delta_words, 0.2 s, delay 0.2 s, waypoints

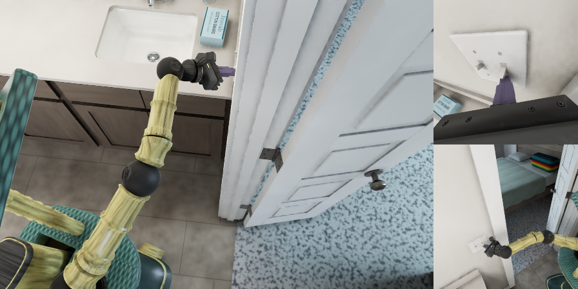R 71 875 628, 84 44 31, 35 -1 -94, 0. Camera 2257, 2 92 39, 100 -2 0

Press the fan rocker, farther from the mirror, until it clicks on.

R left 2 up 14 tipaway 0
